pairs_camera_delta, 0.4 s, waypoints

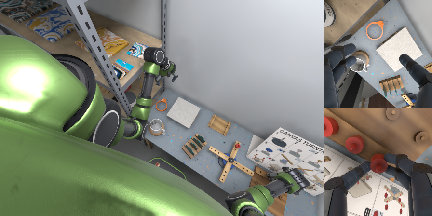R 691 424 817, 0 46 89, -99 10 -5, 20, tips 0 -19 145, 12 19 147, -12 17 147. L 23 -163 809, -4 38 92, 98 -18 12, 74, tips 0 46 145, 12 -45 147, -12 -45 147. Base. Camera 979, 0 -46 -89

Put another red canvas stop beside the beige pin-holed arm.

R: position x=-47 y=-35 z=-22 rotation rx=-0.5 ry=+0.1 rz=+0.7 grip=-15 thumb thumb_x=+0 thumb_y=+7 thumb_z=-2 index index_x=+0 index_y=-6 index_z=-2 middle middle_x=+0 middle_y=-5 middle_z=-2 | L: position x=-1 y=+0 z=+0 rotation rx=+0.8 ry=+0.1 rz=+0.0 thumb thumb_x=+0 thumb_y=+0 thumb_z=+0 index index_x=+0 index_y=+0 index_z=+0 middle middle_x=+0 middle_y=+0 middle_z=+0 | base forward=+0 left=+0 turn_left=+0.0
